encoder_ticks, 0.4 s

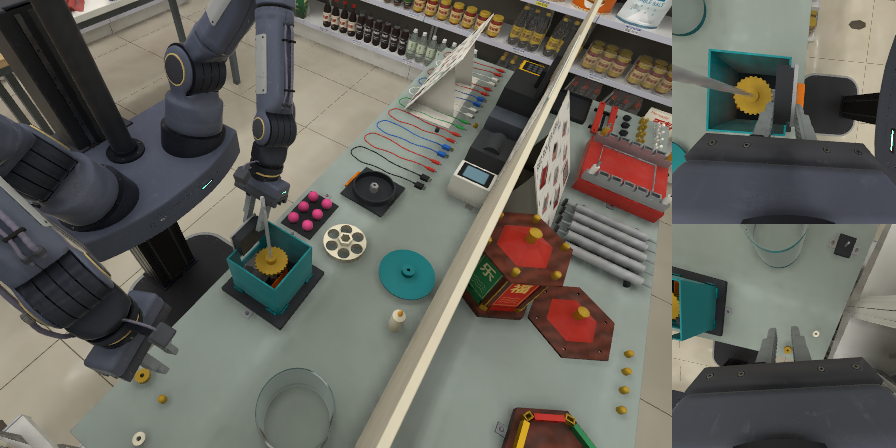R joints -2 21 -17 107 -11 39 -26, 466 -299 253, 20 6 -98, 33 -94 0, 20. L joints -4 35 13 122 -7 22 -69, 365 25 192, 0 -43 -90, -100 0 0, 28. Torso joints 583. Base. Camera 760 -321 865, -28 53 -80, 84 54 7
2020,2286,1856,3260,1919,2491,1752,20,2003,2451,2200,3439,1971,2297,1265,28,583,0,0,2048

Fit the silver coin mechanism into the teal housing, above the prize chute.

2020,2286,1856,3260,1919,2491,1752,20,2015,2527,2179,3439,1948,2223,1251,0,583,0,0,2048
